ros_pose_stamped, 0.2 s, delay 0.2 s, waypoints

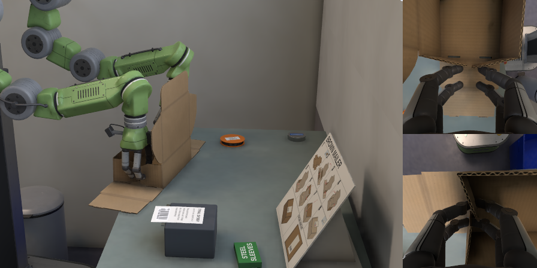R 480 -121 805, 1 0 -100, 5 100 0, 0, tips 18 2 142, 18 16 144, -18 7 136, -18 -7 136. L 496 134 827, 0 -29 -96, -100 6 -2, 26, tips 18 22 145, 18 -20 145, -18 -20 145, -18 20 146. Base. Camera 1071 -1578 1519, -25 90 -35, 96 27 0
right_pose: {position: {x: 0.4796, y: -0.1213, z: 0.8055}, orientation: {x: 0.024, y: 1.000, z: 0.001, w: 0.006}}
right_gripper: {position: 0.0000}
right_thumb: {thumb_x: 0.0184, thumb_y: 0.0017, thumb_z: 0.1422}
right_index: {index_x: 0.0184, index_y: 0.0158, index_z: 0.1443}
right_middle: {middle_x: -0.0184, middle_y: 0.0066, middle_z: 0.1364}
right_ring: {ring_x: -0.0184, ring_y: -0.0071, ring_z: 0.1364}
left_pose: {position: {x: 0.4957, y: 0.1342, z: 0.8268}, orientation: {x: 0.677, y: -0.721, z: 0.109, w: 0.100}}
left_gripper: {position: 0.0264}
left_thumb: {thumb_x: 0.0178, thumb_y: 0.0221, thumb_z: 0.1455}
left_index: {index_x: 0.0184, index_y: -0.0203, index_z: 0.1452}
left_middle: {middle_x: -0.0184, middle_y: -0.0204, middle_z: 0.1454}
left_ring: {ring_x: -0.0184, ring_y: 0.0205, ring_z: 0.1457}
base: {forward: 0.0000, left: 0.0000, turn_left: 0.000}

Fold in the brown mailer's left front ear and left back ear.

right_pose: {position: {x: 0.4786, y: -0.1217, z: 0.7971}, orientation: {x: 0.025, y: 1.000, z: 0.002, w: 0.000}}
right_thumb: {thumb_x: 0.0184, thumb_y: 0.0121, thumb_z: 0.1360}
right_index: {index_x: 0.0184, index_y: 0.0043, index_z: 0.1409}
right_middle: {middle_x: -0.0184, middle_y: -0.0048, middle_z: 0.1312}
right_ring: {ring_x: -0.0184, ring_y: 0.0047, ring_z: 0.1312}
left_pose: {position: {x: 0.4951, y: 0.1245, z: 0.8288}, orientation: {x: 0.679, y: -0.722, z: 0.101, w: 0.093}}
left_gripper: {position: 0.0349}
left_thumb: {thumb_x: 0.0189, thumb_y: 0.0256, thumb_z: 0.1464}
left_index: {index_x: 0.0184, index_y: -0.0253, index_z: 0.1465}
left_middle: {middle_x: -0.0184, middle_y: -0.0244, middle_z: 0.1461}
left_ring: {ring_x: -0.0184, ring_y: 0.0257, ring_z: 0.1465}
base: {forward: -0.0002, left: 0.0000, turn_left: 0.000}
